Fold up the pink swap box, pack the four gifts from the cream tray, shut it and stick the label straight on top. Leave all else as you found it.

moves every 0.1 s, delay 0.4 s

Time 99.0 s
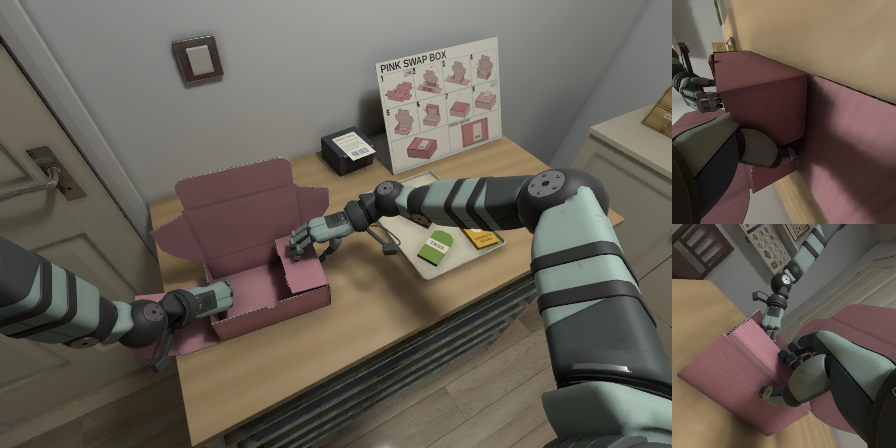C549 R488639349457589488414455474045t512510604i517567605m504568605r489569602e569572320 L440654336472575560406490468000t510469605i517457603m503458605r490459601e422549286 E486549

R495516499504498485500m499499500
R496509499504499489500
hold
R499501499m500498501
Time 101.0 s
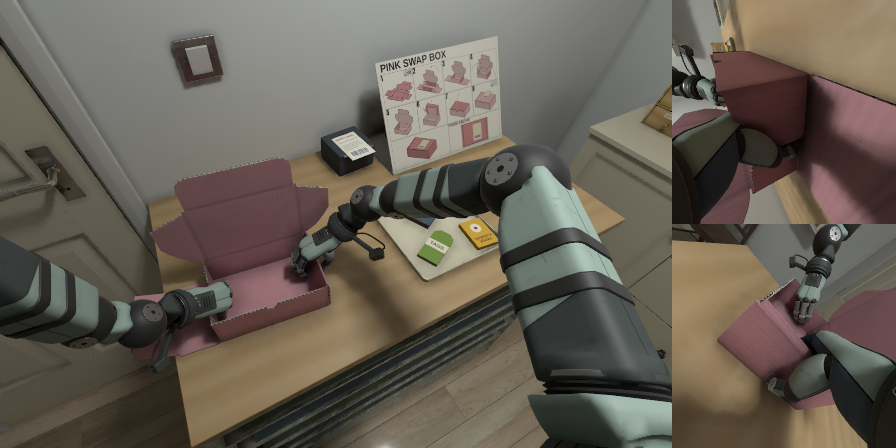C549 R489652350487599496405486471020t513526602i518558604m503559603r490560601e555564321 L440654335471575560406489468000t510467604i517457604m503458605r490460601e421549285 E486549

Rt503525488i500481492 L499503498
R499496499t503524489r501495499 L499502498
R500496499
R500496499 L499501498
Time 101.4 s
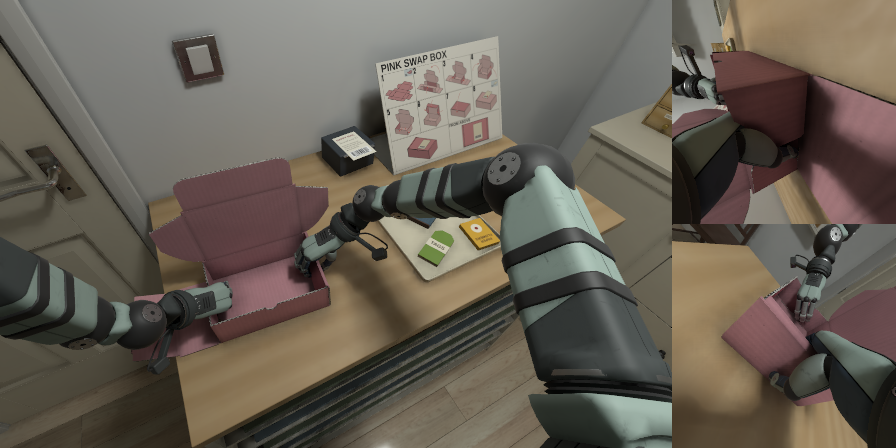C549 R490652350487599496405487470012t513531601i517554604m504556604r490557601e556564321 L440654335472575560406489469000t511467604i517457604m503458605r490460601e422548285 E486549

hold
Rt502522489m500490496r500494498
R500499499
hold
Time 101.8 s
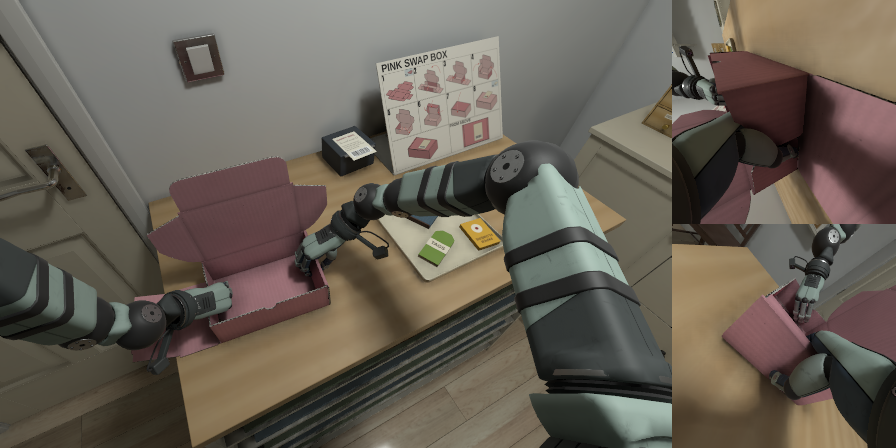C549 R491651350487599496406486470011t514532601i518554604m504556604r490557602e557563320 L440654334472575560406489469000t511467604i517457604m503458605r490460601e422548285 E486549

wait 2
R501499499
R502499499
hold
R501500500500500500500t502524489i498476490m500485494r500494498
hold
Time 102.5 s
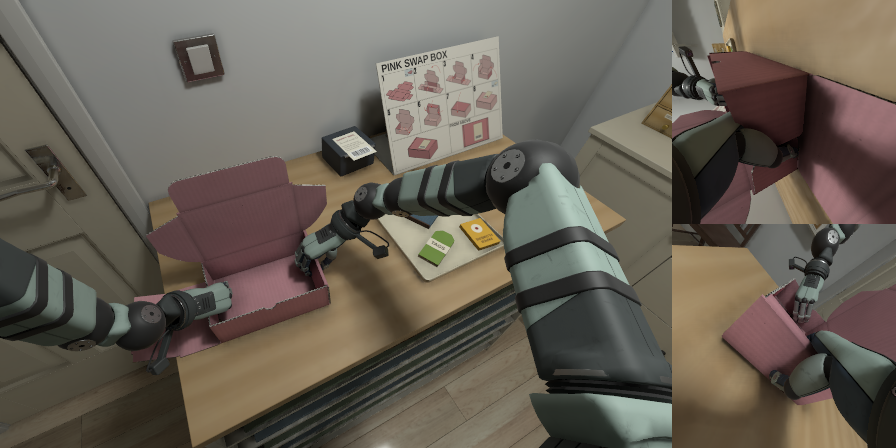C549 R491651350487599496406486470010t514532601i518554604m504556604r490557601e557563320 L440654334472574560406490469000t511467604i517457604m503458605r490460601e422548285 E486549

hold
R501499499
R500500499504500501500 Li499520489m501511493
R500501499512501501500
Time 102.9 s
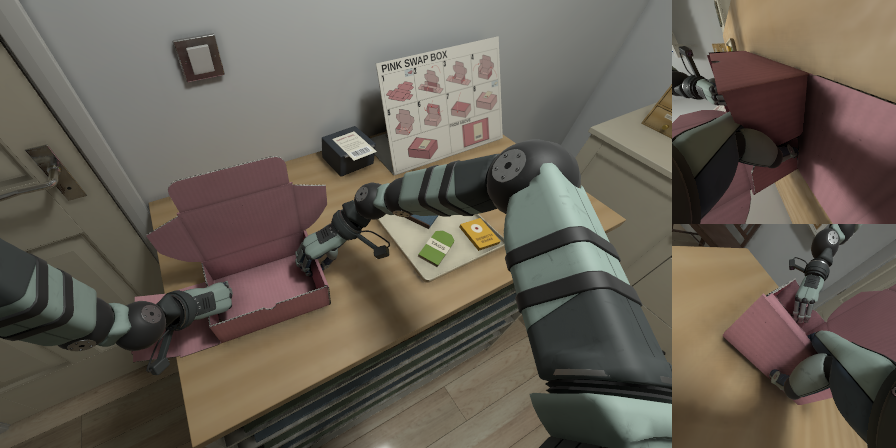C549 R491651350487599496406487470009t514533601i519554605m504555604r490556601e557563320 L440654335472574561406490469000t511467604i517457604m503458605r490460601e422548285 E486549

R499502499517501501500
R498503498518501502500e504492498
R498504499519501503500
R499503500518501505500t502525487r501495499
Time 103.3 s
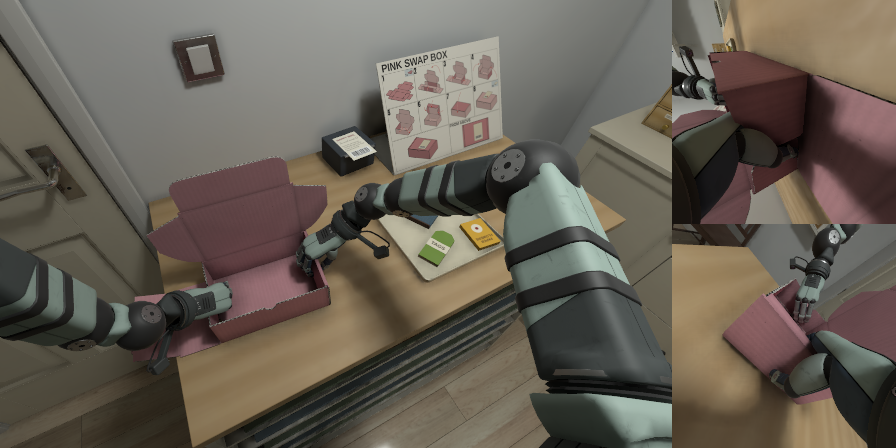C549 R491651350487599498406487470007t514533601i520552605m504554605r490555601e557562320 L440654334472575560406490469000t511467604i517457604m503458605r490460601e422548285 E486549

R499505500515501505500
R500508499510501502500
R501510499506500500500
R500513499505500500500
